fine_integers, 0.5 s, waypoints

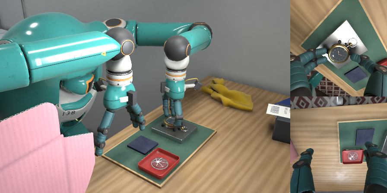R 459 -134 99, 0 -1 -100, 0 100 -1, 126, tips 0 -75 146, 12 74 147, -12 74 147. L 470 95 43, 0 1 -100, 73 -69 0, 54, tips 0 36 133, 12 -35 134, -12 -35 135. Base. Camera 870 -577 501, -54 72 -44, 79 61 2
45869,-13372,9902,-72,31412,-80,12610,0,-7481,14555,1152,7439,14693,-1152,7365,14688,47026,9497,4269,-28780,-12432,-62,5401,0,3601,13316,1151,-3516,13435,-1152,-3504,13450,0,0,0

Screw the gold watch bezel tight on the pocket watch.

45859,-13312,9730,-82,31428,-87,12610,0,-7545,14576,1151,7429,14700,-1152,7356,14696,47006,9481,4044,-18151,-25575,-126,5359,0,3560,13282,1152,-3478,13445,-1152,-3494,13459,39,35,3
